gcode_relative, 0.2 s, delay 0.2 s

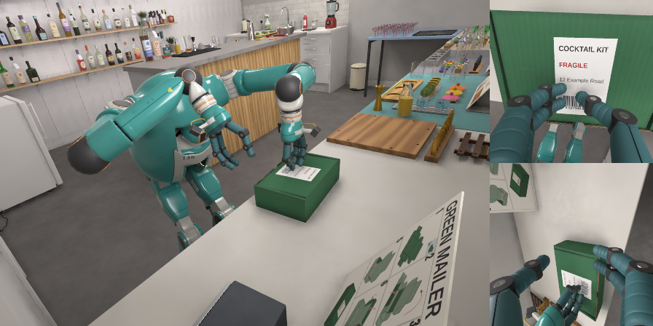R 564 -98 988, 56 16 -82, -79 -20 -58, 59, tips 0 -39 145, 12 38 147, -12 38 147. L 573 93 891, 0 6 -100, 25 -97 -6, 12, tips 0 15 145, 12 -15 146, -12 -15 146. Base. Camera 1108 -487 1326, -71 52 -47, 63 77 -11

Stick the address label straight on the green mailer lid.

T1 G91 G1 X0.0 Y0.0 Z0.0 A0.0 B0.0 C0.0 S59.6
T2 G91 G1 X29.2 Y7.5 Z-5.0 A0.0 B0.0 C0.0 S13.6
T2 M100 (thumb) 0.0 -1.4 0.0
